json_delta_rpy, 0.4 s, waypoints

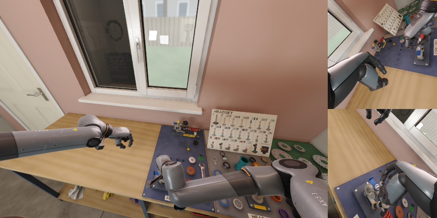R 408 68 134, 0 1 -100, 91 41 1, 4, tips 17 31 107, 25 59 109, 6 45 63, -14 43 56. L 469 267 231, 0 -1 -100, -73 68 -1, 3, tips 17 -32 123, 25 -60 125, 6 -44 75, -13 -40 66. Base. Camera 137 14 730, 81 12 -58, 15 -99 0

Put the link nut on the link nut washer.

{"right": {"position": {"x": 0.9, "y": -0.5, "z": -8.8}, "rotation": {"roll": 1.4, "pitch": 0.2, "yaw": 0.0}, "grip": 0.00, "thumb": {"thumb_x": 0.6, "thumb_y": 4.1, "thumb_z": -1.4}, "index": {"index_x": 0.0, "index_y": -4.7, "index_z": -2.2}, "middle": {"middle_x": 0.0, "middle_y": 0.1, "middle_z": 0.0}, "ring": {"ring_x": 0.2, "ring_y": -0.8, "ring_z": 0.3}}, "left": {"position": {"x": 0.0, "y": -0.1, "z": 0.1}, "grip": 0.04, "thumb": {"thumb_x": 0.1, "thumb_y": -0.4, "thumb_z": 0.1}, "index": {"index_x": 0.4, "index_y": 0.0, "index_z": 0.0}, "middle": {"middle_x": 0.0, "middle_y": 0.0, "middle_z": 0.1}, "ring": {"ring_x": -0.1, "ring_y": -0.1, "ring_z": -0.3}}}
